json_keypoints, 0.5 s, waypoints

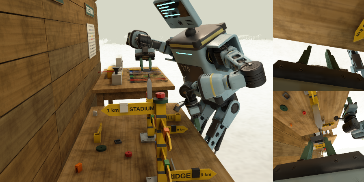R 500 129 411, 26 67 -70, -93 37 1, 35. L 325 365 112, -24 11 -96, -43 -90 0, 44. Base. Camera 1103 1367 610, -39 -89 -23, -91 41 -4
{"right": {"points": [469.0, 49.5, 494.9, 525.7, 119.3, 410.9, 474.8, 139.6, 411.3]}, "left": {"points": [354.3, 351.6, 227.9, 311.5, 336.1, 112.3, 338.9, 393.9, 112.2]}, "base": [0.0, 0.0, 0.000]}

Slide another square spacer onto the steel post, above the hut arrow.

{"right": {"points": [462.6, 71.2, 493.0, 517.1, 142.1, 409.3, 471.7, 160.5, 409.7]}, "left": {"points": [353.6, 351.6, 228.2, 311.3, 336.1, 112.5, 339.1, 393.7, 112.3]}, "base": [0.0, 0.2, 0.000]}
